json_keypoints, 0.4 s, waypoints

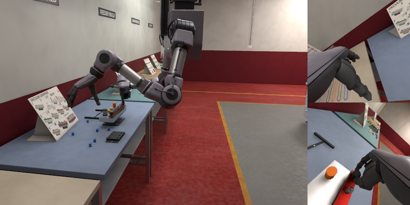R 353 -502 118, 1 -1 -100, -19 -98 0, 8, tips 12 30 123, 22 62 125, 5 45 62, -12 43 56, -28 40 51. L 498 375 335, 0 0 -100, -100 0 0, 96, tips 15 12 123, 26 -105 124, 5 -106 125, -16 -106 122, -40 -102 103. Base. Camera 293 1498 615, -9 -97 -24, -100 9 1
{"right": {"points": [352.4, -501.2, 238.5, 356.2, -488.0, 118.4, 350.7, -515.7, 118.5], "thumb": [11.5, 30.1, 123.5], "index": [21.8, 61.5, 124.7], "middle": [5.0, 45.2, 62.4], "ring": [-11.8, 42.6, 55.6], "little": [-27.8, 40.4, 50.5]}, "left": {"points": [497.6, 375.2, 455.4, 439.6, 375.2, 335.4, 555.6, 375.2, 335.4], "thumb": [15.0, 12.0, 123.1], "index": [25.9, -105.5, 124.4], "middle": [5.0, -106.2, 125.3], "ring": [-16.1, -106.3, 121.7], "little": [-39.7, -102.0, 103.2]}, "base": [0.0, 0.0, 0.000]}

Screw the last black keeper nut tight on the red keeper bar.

{"right": {"points": [352.9, -501.9, 239.5, 356.0, -492.7, 119.5, 351.9, -512.3, 119.5], "thumb": [11.5, 29.7, 123.7], "index": [21.8, 62.6, 124.7], "ring": [-11.6, 42.6, 55.5], "little": [-27.4, 39.7, 51.2]}, "left": {"points": [497.8, 375.2, 455.5, 439.7, 375.2, 335.5, 555.7, 375.2, 335.5], "index": [25.9, -105.4, 124.4]}}
